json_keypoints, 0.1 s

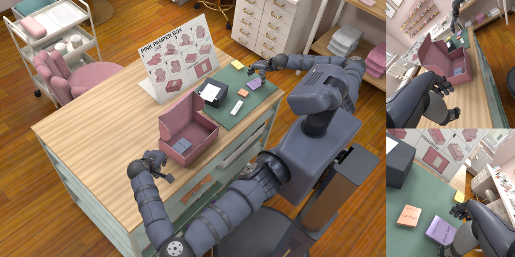R 525 -425 899, 0 0 -100, 99 -13 0, 77, tips 15 1 124, 21 93 126, 4 93 125, -12 93 122, -27 93 108. L 412 334 1033, 4 -8 -100, -43 90 -9, 37, tips 15 -21 124, 21 -73 125, 4 -73 125, -12 -73 121, -27 -75 109. Base. Camera -128 748 2233, 40 -43 -81, -71 -71 3
{"right": {"points": [526.0, -424.3, 1018.6, 477.4, -418.7, 898.8, 573.3, -431.1, 898.4], "thumb": [14.9, 1.0, 124.5], "index": [20.8, 92.7, 125.6], "middle": [3.8, 92.8, 125.0], "ring": [-12.2, 93.4, 121.8], "little": [-27.1, 92.7, 107.9]}, "left": {"points": [407.7, 344.0, 1152.6, 399.9, 359.7, 1030.6, 424.3, 308.8, 1035.6], "thumb": [15.1, -21.2, 124.4], "index": [20.7, -72.8, 125.3], "middle": [4.2, -72.9, 124.8], "ring": [-12.3, -72.7, 121.1], "little": [-27.5, -74.9, 109.3]}, "base": [0.0, 0.0, 0.000]}

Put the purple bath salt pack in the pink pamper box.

{"right": {"points": [525.8, -425.6, 991.5, 478.2, -419.0, 871.3, 574.3, -432.0, 871.7], "thumb": [15.0, 0.5, 124.4], "index": [20.8, 92.8, 125.5], "middle": [3.9, 92.4, 124.9], "ring": [-12.1, 93.6, 121.8], "little": [-27.5, 94.9, 107.6]}, "left": {"points": [407.6, 343.9, 1152.6, 399.6, 359.9, 1030.5, 424.2, 308.6, 1035.6], "thumb": [14.9, -20.8, 124.3], "ring": [-12.3, -72.6, 121.1], "little": [-27.6, -75.1, 109.3]}}
